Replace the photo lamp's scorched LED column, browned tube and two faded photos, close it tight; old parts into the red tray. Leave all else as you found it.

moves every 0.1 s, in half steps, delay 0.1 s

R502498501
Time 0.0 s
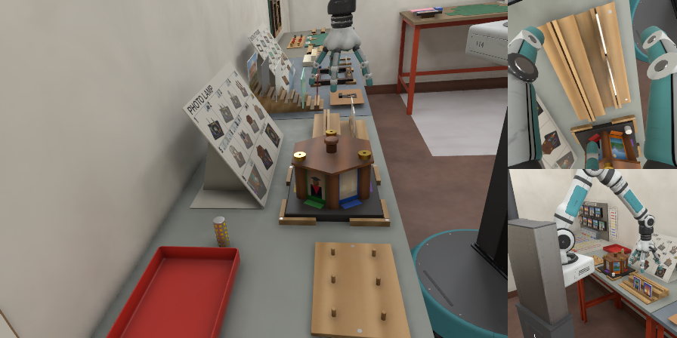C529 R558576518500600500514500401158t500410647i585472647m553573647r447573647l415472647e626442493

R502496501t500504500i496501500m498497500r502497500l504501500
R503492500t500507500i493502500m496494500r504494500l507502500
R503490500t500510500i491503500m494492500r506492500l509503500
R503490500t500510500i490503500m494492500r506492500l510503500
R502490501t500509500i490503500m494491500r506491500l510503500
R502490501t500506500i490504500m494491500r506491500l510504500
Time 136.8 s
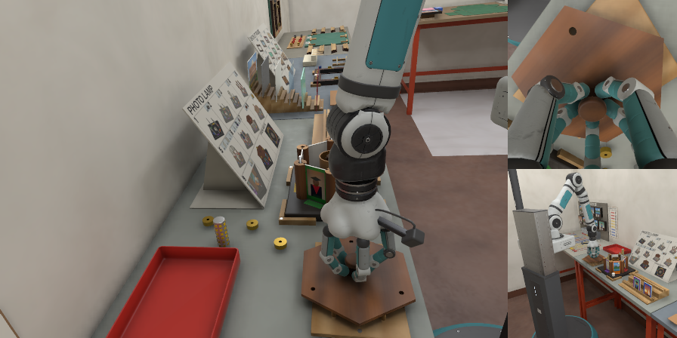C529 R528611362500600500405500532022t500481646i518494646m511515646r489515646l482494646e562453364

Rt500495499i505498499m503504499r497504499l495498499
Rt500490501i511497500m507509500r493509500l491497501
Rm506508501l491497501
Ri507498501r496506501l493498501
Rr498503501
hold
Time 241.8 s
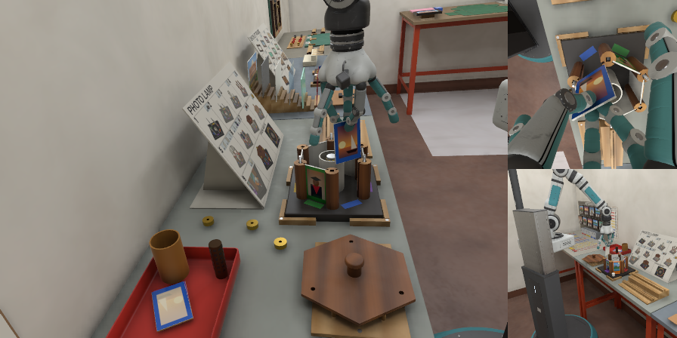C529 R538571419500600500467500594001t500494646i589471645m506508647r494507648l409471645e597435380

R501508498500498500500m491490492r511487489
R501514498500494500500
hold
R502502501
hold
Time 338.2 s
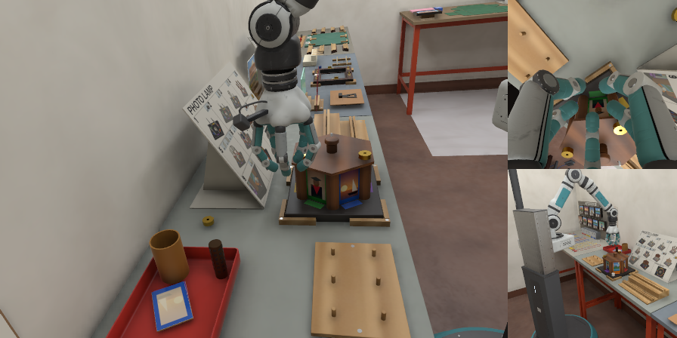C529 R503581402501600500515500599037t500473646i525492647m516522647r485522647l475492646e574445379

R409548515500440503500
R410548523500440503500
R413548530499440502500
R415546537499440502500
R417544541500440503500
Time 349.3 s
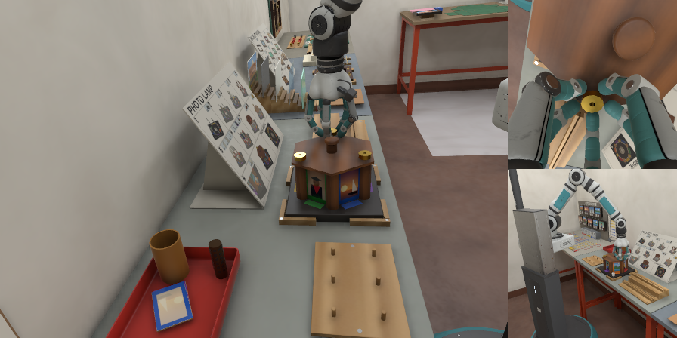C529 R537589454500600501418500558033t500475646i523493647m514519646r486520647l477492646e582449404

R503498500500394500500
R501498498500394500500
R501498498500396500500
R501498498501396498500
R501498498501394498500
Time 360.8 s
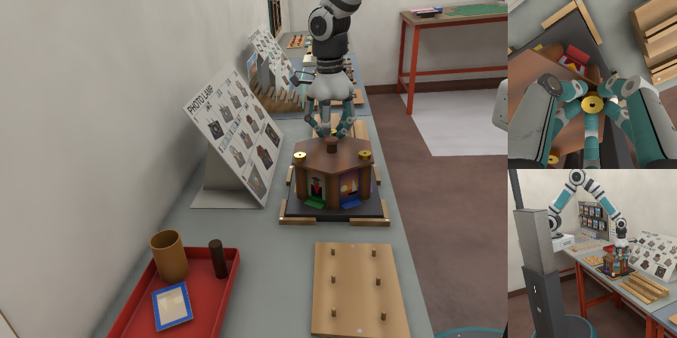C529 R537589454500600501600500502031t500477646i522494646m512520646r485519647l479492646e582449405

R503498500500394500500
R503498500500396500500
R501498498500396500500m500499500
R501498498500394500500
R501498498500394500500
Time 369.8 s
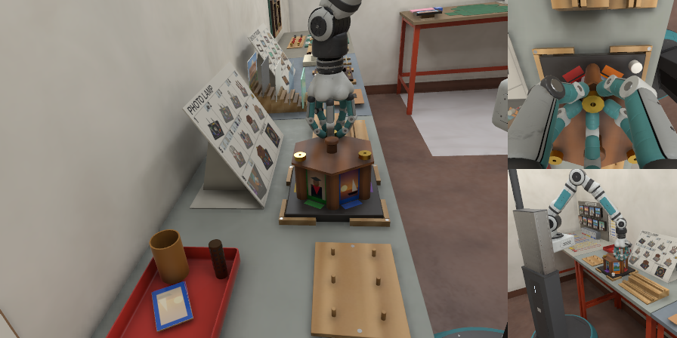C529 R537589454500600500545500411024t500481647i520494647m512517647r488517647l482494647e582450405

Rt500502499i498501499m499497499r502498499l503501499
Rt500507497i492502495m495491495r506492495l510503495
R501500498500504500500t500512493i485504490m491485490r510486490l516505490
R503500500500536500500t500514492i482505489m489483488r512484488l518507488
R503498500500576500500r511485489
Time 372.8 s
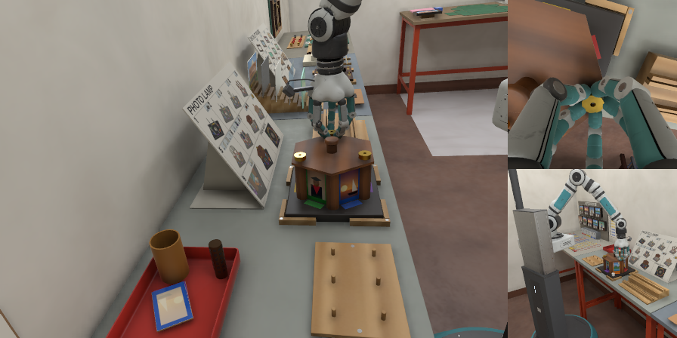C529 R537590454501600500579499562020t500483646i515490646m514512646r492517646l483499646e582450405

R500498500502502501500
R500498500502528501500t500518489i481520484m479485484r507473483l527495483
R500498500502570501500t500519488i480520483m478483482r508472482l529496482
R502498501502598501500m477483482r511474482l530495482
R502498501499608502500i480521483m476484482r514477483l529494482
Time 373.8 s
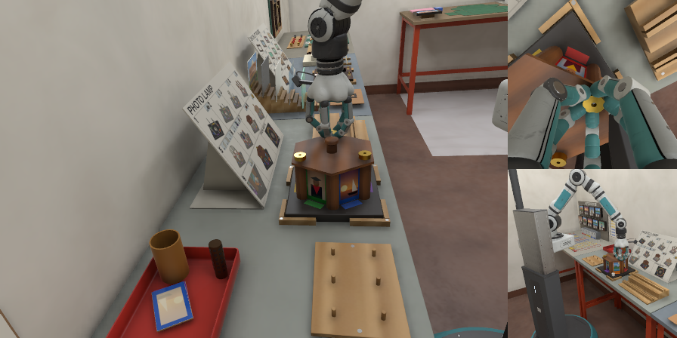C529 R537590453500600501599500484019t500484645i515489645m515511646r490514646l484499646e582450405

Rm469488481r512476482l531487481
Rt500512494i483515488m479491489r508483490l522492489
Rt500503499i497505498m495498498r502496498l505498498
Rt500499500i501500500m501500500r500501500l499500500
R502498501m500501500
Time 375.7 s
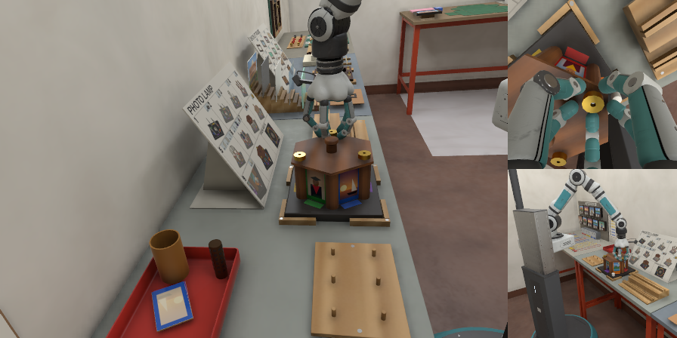C529 R537590454500600500598500482037t500473646i525491646m516521647r484521647l475492646e582450405

R506446509t500492500i508498500m504507500r495507500l492497500
R507444520t500490500i510497500m506509500r494509500l489497500
R507444528t500489500i511497500m507510500r493509500l489497500
R506446532t500491500i510497500m506508500r494508500l491497500
R508448536l494498500
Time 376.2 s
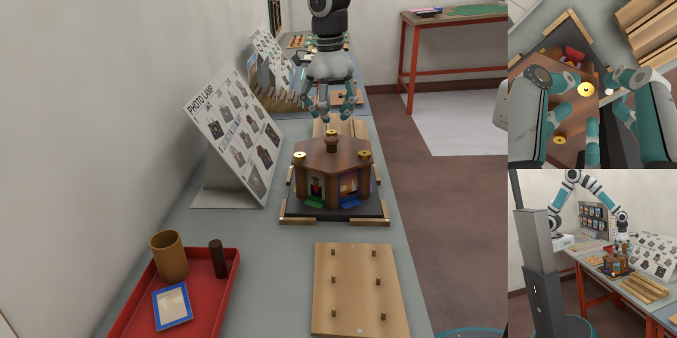C529 R538576458500600501598500482058t500463646i535488646m521530647r478530647l465489646e587445401

R509448534
R509448534
R508450533
R506458529
R506466522
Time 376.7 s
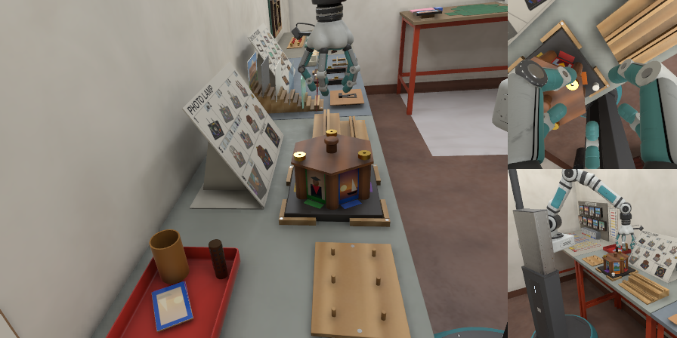C529 R540563468500600500598500482070t500457646i541486646m525535647r474535647l459487647e591443400

R504480511
hold
hold
hold
hold
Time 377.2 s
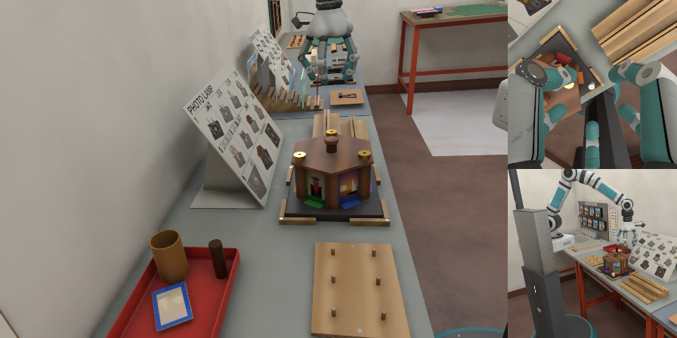C529 R540558471500600500598500482070t500457646i541486646m525535647r474535647l459487647e592443401

hold
hold
hold
hold
hold
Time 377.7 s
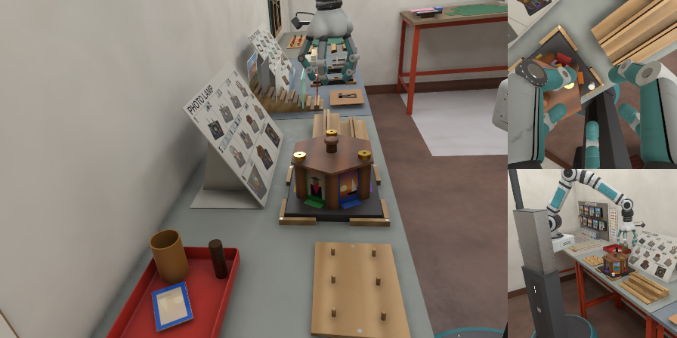C529 R540558471500600500598500482070t500457646i541486646m525535647r474535647l459487647e592443401

done
